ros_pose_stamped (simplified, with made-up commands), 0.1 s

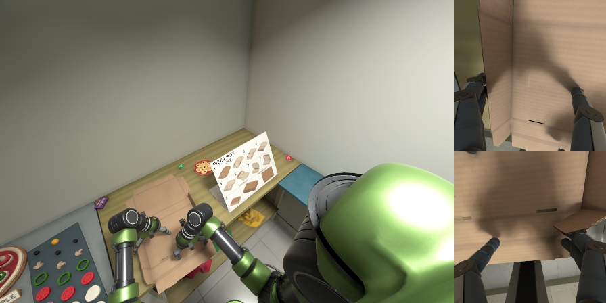R 408 -59 896, 0 -2 -100, 1 -100 2, 100, tips 0 -59 145, 12 57 147, -12 58 147. L 539 82 889, 1 17 -98, 2 -98 -17, 126, tips 0 77 145, 12 -74 146, -12 -75 147. Base. Head -33 41. Camera 100 -45 1700, 63 -41 -66, -54 -84 0
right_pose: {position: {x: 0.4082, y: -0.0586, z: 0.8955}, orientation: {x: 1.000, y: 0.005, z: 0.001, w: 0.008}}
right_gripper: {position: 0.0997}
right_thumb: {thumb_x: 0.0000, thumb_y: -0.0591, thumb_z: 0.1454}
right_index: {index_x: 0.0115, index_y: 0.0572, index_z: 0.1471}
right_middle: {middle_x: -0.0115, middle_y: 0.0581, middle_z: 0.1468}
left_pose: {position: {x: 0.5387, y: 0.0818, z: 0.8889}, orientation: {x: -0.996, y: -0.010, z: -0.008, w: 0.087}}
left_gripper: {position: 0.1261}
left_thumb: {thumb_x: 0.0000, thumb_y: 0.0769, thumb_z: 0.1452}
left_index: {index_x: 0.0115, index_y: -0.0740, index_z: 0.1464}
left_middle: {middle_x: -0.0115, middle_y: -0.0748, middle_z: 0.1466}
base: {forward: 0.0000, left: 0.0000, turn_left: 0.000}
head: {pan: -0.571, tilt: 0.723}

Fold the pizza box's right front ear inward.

right_pose: {position: {x: 0.4473, y: -0.0617, z: 0.9000}, orientation: {x: 1.000, y: 0.006, z: -0.001, w: 0.008}}
right_gripper: {position: 0.0993}
right_thumb: {thumb_x: 0.0000, thumb_y: -0.0594, thumb_z: 0.1453}
right_index: {index_x: 0.0115, index_y: 0.0567, index_z: 0.1472}
right_middle: {middle_x: -0.0115, middle_y: 0.0576, middle_z: 0.1468}
left_pose: {position: {x: 0.5346, y: 0.0845, z: 0.8744}, orientation: {x: -0.993, y: -0.003, z: 0.000, w: 0.120}}
left_gripper: {position: 0.1195}
left_thumb: {thumb_x: 0.0000, thumb_y: 0.0678, thumb_z: 0.1481}
left_index: {index_x: 0.0115, index_y: -0.0740, index_z: 0.1468}
left_middle: {middle_x: -0.0115, middle_y: -0.0735, middle_z: 0.1472}
base: {forward: 0.0001, left: 0.0000, turn_left: 0.000}
